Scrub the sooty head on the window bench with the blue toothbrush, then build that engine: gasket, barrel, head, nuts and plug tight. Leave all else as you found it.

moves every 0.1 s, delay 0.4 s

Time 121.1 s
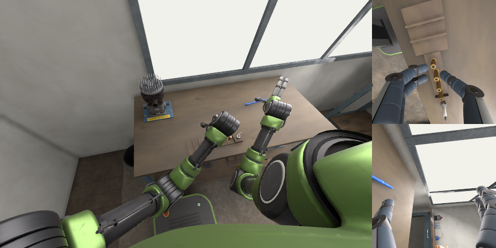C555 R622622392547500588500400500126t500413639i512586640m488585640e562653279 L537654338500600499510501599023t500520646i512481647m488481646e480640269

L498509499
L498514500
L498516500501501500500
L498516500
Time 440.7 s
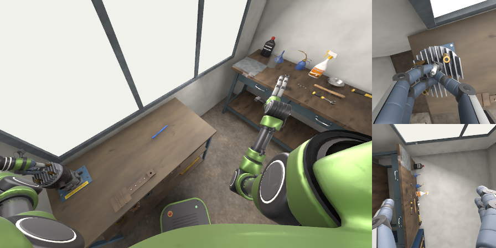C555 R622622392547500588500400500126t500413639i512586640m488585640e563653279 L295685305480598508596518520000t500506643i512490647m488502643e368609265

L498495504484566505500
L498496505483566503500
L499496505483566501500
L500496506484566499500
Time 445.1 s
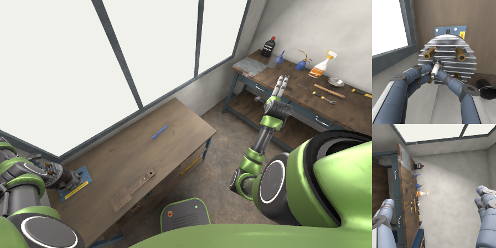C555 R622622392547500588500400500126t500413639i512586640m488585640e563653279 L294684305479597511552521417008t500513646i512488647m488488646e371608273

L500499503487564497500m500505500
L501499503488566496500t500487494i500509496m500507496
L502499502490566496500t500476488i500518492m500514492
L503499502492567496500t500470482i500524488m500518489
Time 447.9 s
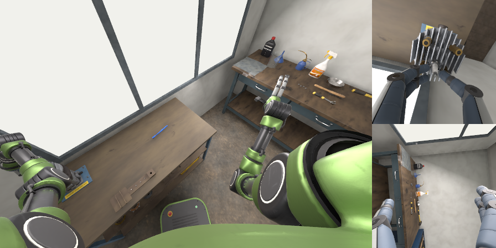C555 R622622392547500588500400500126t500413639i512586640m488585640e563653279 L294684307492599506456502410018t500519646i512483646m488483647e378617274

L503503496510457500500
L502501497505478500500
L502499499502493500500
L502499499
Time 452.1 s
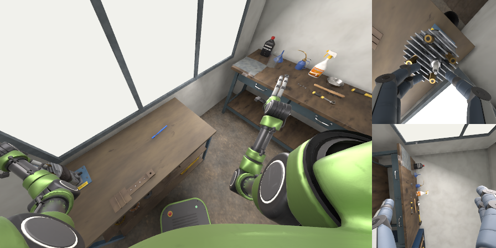C555 R622622392547500588500400500126t500413639i512586640m488585640e562653279 L295684308504600498402504522046t500531645i512467647m488470646e386631264

L501493500
L501488499
L501482499
L502477498
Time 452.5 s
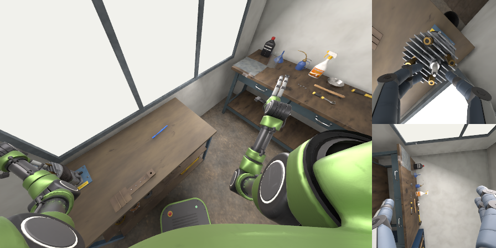C555 R622622392547500588500400500126t500413639i512586640m488585640e563653279 L295684308504600498402504521045t500531645i512469647m488470646e386631264

L507475496
L514474492
L527478486
L539482480
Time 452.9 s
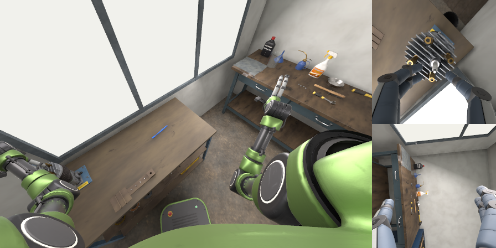C555 R622622392547500588500400500126t500413639i512586640m488585640e563653279 L295680308504600498402504521045t500532645i512469647m488470646e386631264

L549487475
L553489473
L549491475
L539493480
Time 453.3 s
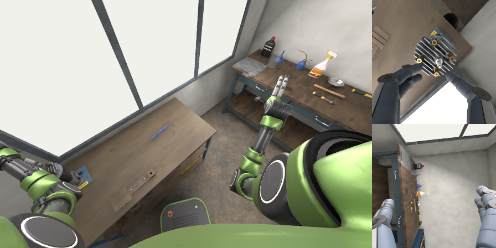C555 R622622392547500588500400500126t500413639i512586640m488585640e563653279 L303671304504600498402504521045t500532645i512470647m488470646e392636261

L524496488
L511498494
hold
hold
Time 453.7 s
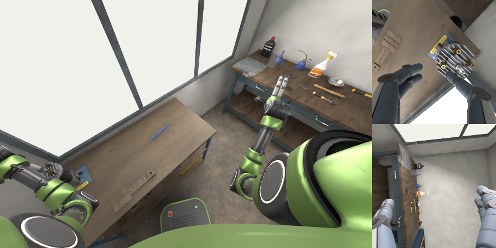C555 R622622392547500588500400500126t500413639i512586640m488585640e562653279 L319668296503600499402503521045t500532645i512470647m488470646e404645255

hold
hold
hold
hold
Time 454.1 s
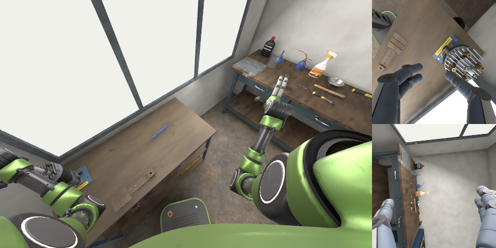C555 R622622392547500588500400500126t500413639i512586640m488585640e562653279 L322668294504600498402504521045t500532645i512470647m488470646e406646253

hold
hold
hold
hold
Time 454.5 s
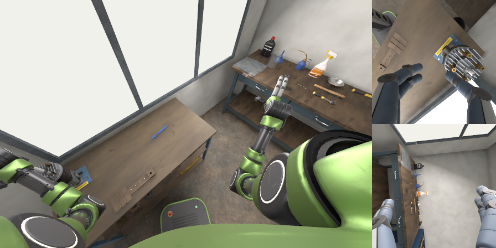C555 R622622392547500588500400500126t500413639i512586640m488585640e562653279 L322668294504600498402504521045t500532645i512470647m488470646e406646254

hold
hold
hold
hold
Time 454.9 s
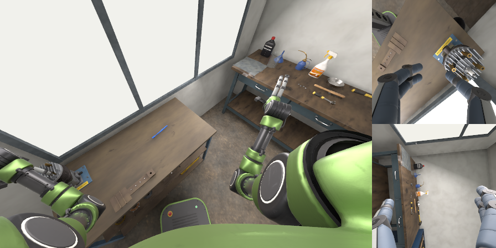C555 R622622392547500588500400500126t500413639i512586640m488585640e563653279 L322668294504600498402504521045t500532645i512470647m488470646e406646254

hold
hold
hold
hold
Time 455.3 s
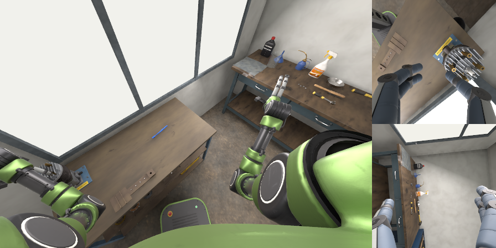C555 R622622392547500588500400500126t500413639i512586640m488585640e562653279 L322668294504600498402504521045t500532645i512470647m488470646e406646254

done
